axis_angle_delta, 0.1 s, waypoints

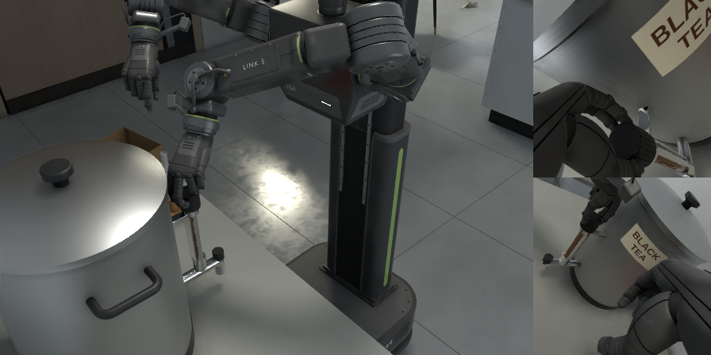R 476 -109 342, 0 0 -100, 75 66 1, 22, tips 13 15 105, 13 63 105, 5 37 62, -8 34 56, -18 33 50. L 558 118 269, -2 -1 -100, -91 -42 2, 31, tips 11 -17 104, 21 -60 105, 5 -61 105, -8 -34 50, -18 -33 46. Base. Camera 957 815 875, -52 -62 -59, -74 67 -4

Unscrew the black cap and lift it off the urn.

right position: 0.0 0.0 0.0; rotation: 0.10 0.72 -0.69 0.4; gripper: 2.2; thumb: 0.0 0.0 0.0; index: 0.0 0.0 0.0; middle: -0.1 0.0 0.0; ring: 0.0 -0.1 0.1; little: 0.0 -0.1 0.0
left position: -0.1 -0.1 0.1; rotation: 0.04 -0.04 1.00 23.6; gripper: 1.6; thumb: 0.3 -1.3 -0.2; index: -0.1 0.9 -0.2; middle: 0.0 0.8 -0.2; ring: 0.0 0.0 -0.2; little: 0.0 0.0 -0.2
base: 0.0 0.0 0.0
